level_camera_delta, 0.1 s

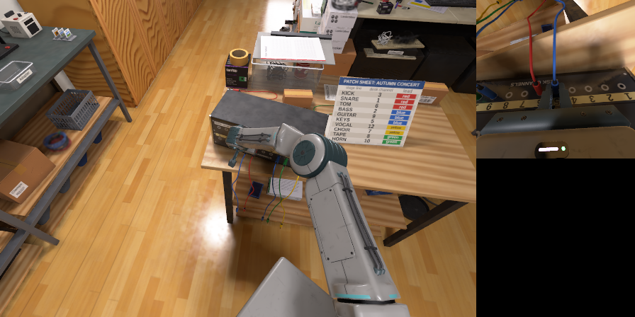R 39 800 647, 18 86 47, -93 0 37, 13. Base. Head 42 53. Camera 1611, 0 80 60, 100 0 0

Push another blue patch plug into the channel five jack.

R501500503501500500515 B500500500
